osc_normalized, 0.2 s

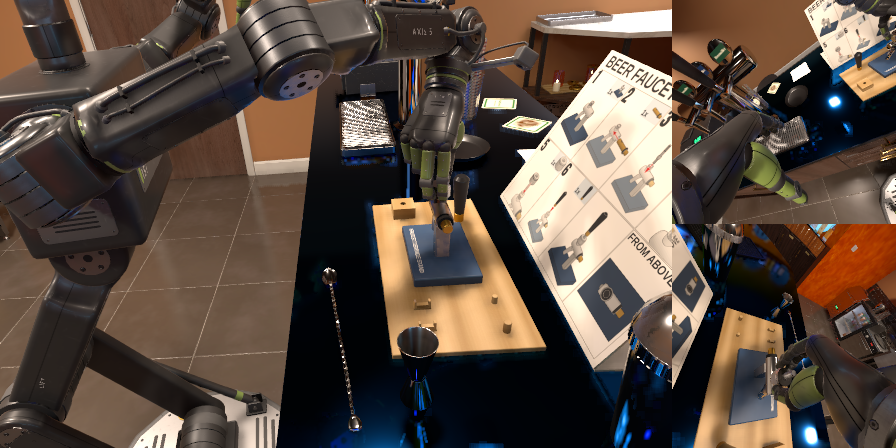R 546 -159 1077, 0 0 -100, -57 -82 0, 22, tips 15 28 124, 24 65 125, 6 65 125, -10 42 56, -22 41 51. L 322 262 1250, 0 0 -100, -100 0 0, 96, tips 15 12 123, 21 -106 124, 4 -106 125, -13 -107 122, -28 -104 102. Base. Camera 329 -750 1406, 8 85 -53, 99 -14 -8

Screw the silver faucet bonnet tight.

[0.001, 0.002, 0.001, 0.000, 0.002, 0.311, 0.51, -0.017, -0.082, 0.019, 0.004, 0.048, 0.010, 0.000, 0.041, 0.012, 0.000, 0.000, 0.000, 0.000, 0.000, 0.000, 0.000, 0.000, 0.000, 0.000, 0.000, 0.000, -1.00, 0.000, 0.000, 0.000, 0.000, 0.000, 0.000, 0.000, 0.000, 0.000, 0.000, 0.000, 0.000, 0.000, 0.000, 0.000, 0.000, 0.000, 0.000]
